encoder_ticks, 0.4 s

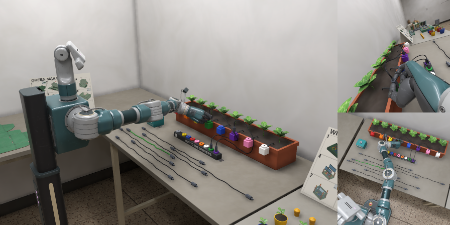R joints 85 -6 -108 35 -148 82 -10, 815 -52 137, 86 -11 -50, -9 -99 7, 2, tips 17 34 106, 18 58 107, 6 46 62, -10 44 55, -22 42 51. Torso joints 626. Base. Camera -342 -1390 836, 51 78 -35, 83 -56 -4
3018,1983,814,2448,364,2987,1937,2,17,34,106,18,58,107,6,46,62,-10,44,55,-22,42,51,626,0,0,2048

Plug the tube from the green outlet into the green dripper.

3004,1970,810,2423,361,2975,1939,0,18,51,96,22,41,96,6,46,62,-11,44,54,-21,42,51,625,0,0,2048
